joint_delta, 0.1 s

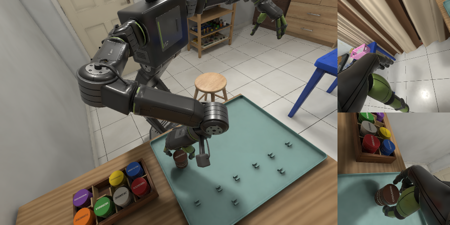R joints 100 52 -119 85 -79 106 4, 411 -395 70, 0 0 -100, -90 -44 0, 38, tips 15 10 124, 15 83 125, 6 44 72, -10 40 62, -22 40 56. L joints 70 70 -53 127 66 -86 52, 437 280 209, 0 0 -100, -100 0 0, 96, tips 15 12 123, 21 -106 124, 4 -106 125, -13 -107 122, -28 -104 102. Torso joints 383. Base. Camera 607 -566 570, -52 45 -73, 77 62 -17

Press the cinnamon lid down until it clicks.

R512502504503504514500501t500500500i500499500m500500501r500500501l501499503
